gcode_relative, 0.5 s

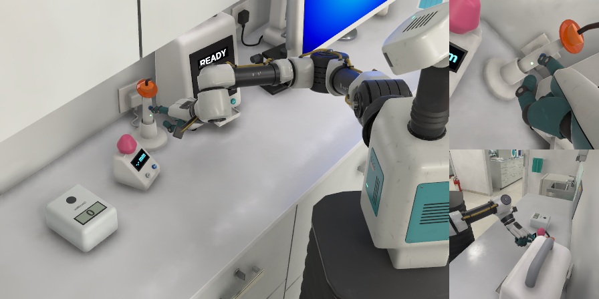R 411 -507 905, -6 -24 -97, 64 -75 15, 0, tips 38 83 86, 27 143 96, 6 40 64, -10 38 58, -21 38 54. Camera 508 994 2140, -10 -75 -65, -99 11 4

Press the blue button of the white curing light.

G91 G1 X-3.0 Y4.7 Z1.8
M100 (index) -0.6 -1.4 2.4
